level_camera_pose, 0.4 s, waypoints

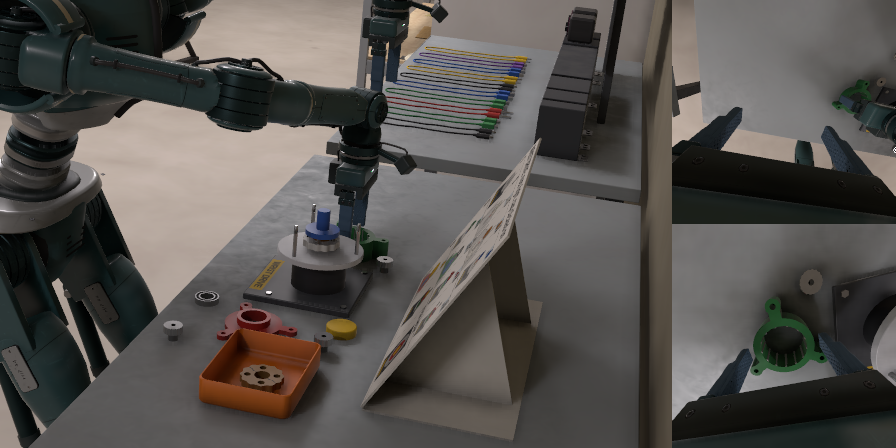R 80 675 1699, -1 100 0, -26 0 -97, 92. L 125 478 1923, 0 100 0, -27 0 -96, 110. Base. Camera 1540, 3 37 93, 100 -8 0
R520669675499600500474500403092 L531620731500600500473500404110 B500500500

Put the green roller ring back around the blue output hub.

R520672675499600500474500403092
